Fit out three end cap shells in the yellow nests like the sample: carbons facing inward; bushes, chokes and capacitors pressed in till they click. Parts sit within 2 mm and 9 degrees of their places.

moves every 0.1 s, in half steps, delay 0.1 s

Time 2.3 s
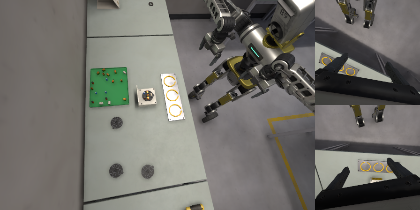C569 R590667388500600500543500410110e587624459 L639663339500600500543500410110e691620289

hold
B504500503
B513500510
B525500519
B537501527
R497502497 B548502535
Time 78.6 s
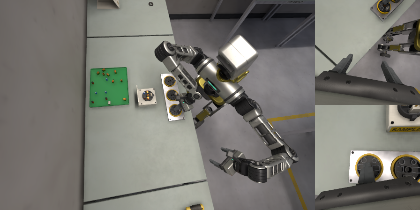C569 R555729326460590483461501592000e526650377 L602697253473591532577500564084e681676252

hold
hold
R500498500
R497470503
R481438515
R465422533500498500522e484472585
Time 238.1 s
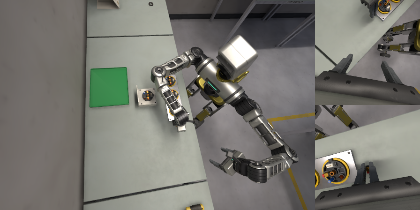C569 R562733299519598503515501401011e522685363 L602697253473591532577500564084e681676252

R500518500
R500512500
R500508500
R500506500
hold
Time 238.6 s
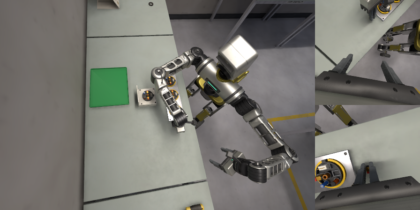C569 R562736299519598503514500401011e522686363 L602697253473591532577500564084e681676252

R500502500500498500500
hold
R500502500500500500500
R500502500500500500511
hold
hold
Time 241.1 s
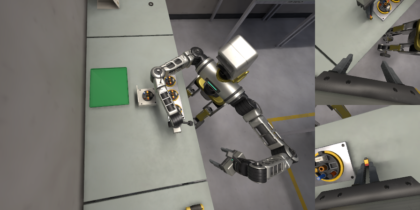C569 R556735298519598503515500401011e521686364 L602697253473591532577500564084e681676252

R501442509500482500500
R503428516500464500500
R502442526500444500500
R503468532500428500500
R503486537500422500500e501474504
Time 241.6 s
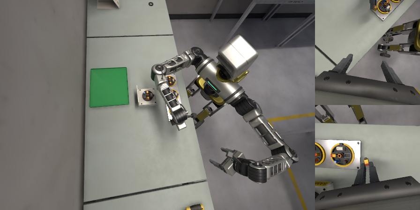C569 R557721304516598510554500416011e522680364 L602697253473591532577500564084e681676252

R505496537500420500500e499468510
R505500537500420500500e502466507
R505502537502422501500e502472507
R504500535500422500500e501472511
R504500533500426500500e499480510
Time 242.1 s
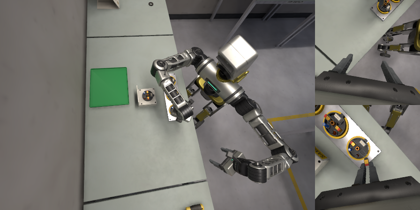C569 R558720314505598518597500476011e522671367 L602697253473591532577500564084e681676252

R503508530500436500500
R503518524500450500500
R500524513500470500500
R501522504500488500500
hold
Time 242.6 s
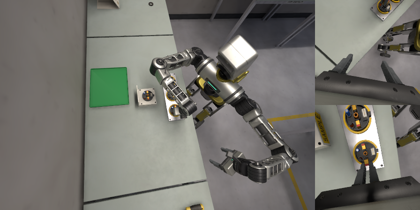C569 R559725319497598519599500516011e520673369 L602697253473591532577500564084e681676252

R500504500
R500500500500500500500
R500500500
hold
R499506497
R499514497
R499520497
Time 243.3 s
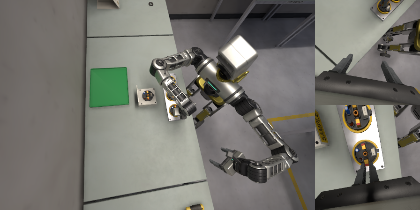C569 R559727319497598519599500516011e520674368 L602697253473591532577500564084e681676252

R500522500
R502520501
R500516500
R500512500
R500510500
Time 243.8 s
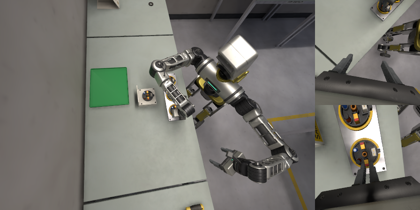C569 R559732319497598519599500516011e520676368 L602697253473591532577500564084e681676252

R500506500
hold
hold
R500502500500500500510
R500502500500500500505
R500500500
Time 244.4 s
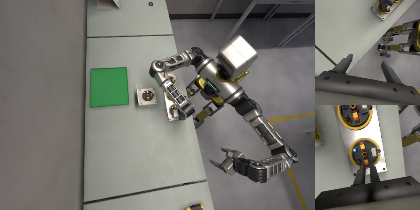C569 R559732319497598519599500516021e520677368 L602697253473591532577500564084e681676252

hold
hold
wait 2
R500486500
R500468500
R499440504500504500500
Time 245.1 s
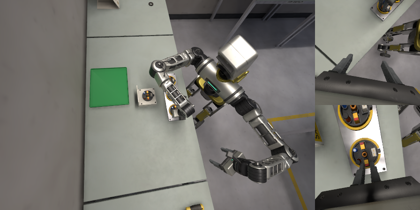C569 R559730319497598519599500516016e520675368 L602697253473591532577500564084e681676252

R501418511502512501540
R504410526508532500540e509434519
R506418542515550500540e511420533
R507448552517562499540e505432544
R508478555516566497534e495460549
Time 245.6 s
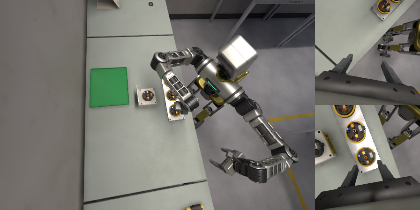C569 R560709326503597526599500487070e522658376 L602697253473591532577500564084e681676252

R508494549514558494500e486486546
R505500539513546493500e484500539
R502500526508532496500
R503500516505518497500
R502500507503508499500
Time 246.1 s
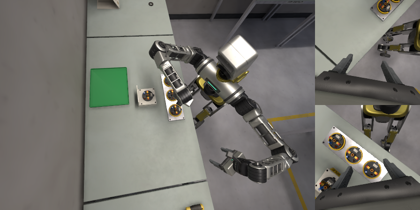C569 R561707336520593530583500445090e519657385 L602697253473591532577500564084e681676252

hold
hold
hold
hold
hold
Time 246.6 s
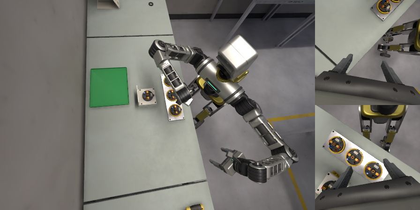C569 R561707337521593531582500443090e519657385 L602697253473591532577500564084e681676252

hold
hold
hold
hold
hold
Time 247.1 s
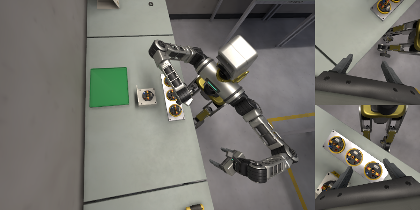C569 R561707337521593531582500443090e519657385 L602697253473591532577500564084e681676252

done
